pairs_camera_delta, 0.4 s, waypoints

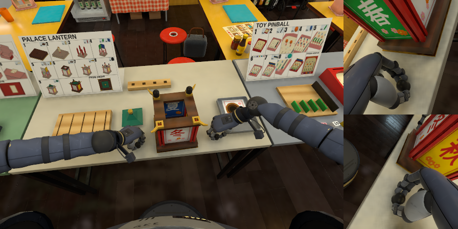R 206 99 749, 0 56 83, -100 7 -5, 19, tips 15 30 124, 23 65 125, 6 64 125, -10 40 65, -21 39 58. L -149 131 726, 0 56 83, -58 68 -46, 20, tips 15 -28 124, 24 -61 126, 7 -63 126, -10 -40 66, -21 -39 60. Base. Head 0 56. Camera 693, 0 -56 -83

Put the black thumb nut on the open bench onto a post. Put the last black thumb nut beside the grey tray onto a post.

R: position x=+0 y=-1 z=-2 rotation rx=+0.0 ry=+0.6 rz=+0.7 grip=-15 thumb thumb_x=+1 thumb_y=+12 thumb_z=-3 index index_x=-1 index_y=-6 index_z=-2 middle middle_x=-1 middle_y=-8 middle_z=-3 ring ring_x=+0 ring_y=+0 ring_z=-4 little little_x=+1 little_y=+0 little_z=-3 | L: position x=+0 y=-1 z=-2 grip=-17 thumb thumb_x=+1 thumb_y=-14 thumb_z=-3 index index_x=-1 index_y=+7 index_z=-2 middle middle_x=-1 middle_y=+7 middle_z=-3 ring ring_x=+0 ring_y=+0 ring_z=-5 little little_x=+1 little_y=-1 little_z=-5 | base forward=+0 left=+0 turn_left=-0.1
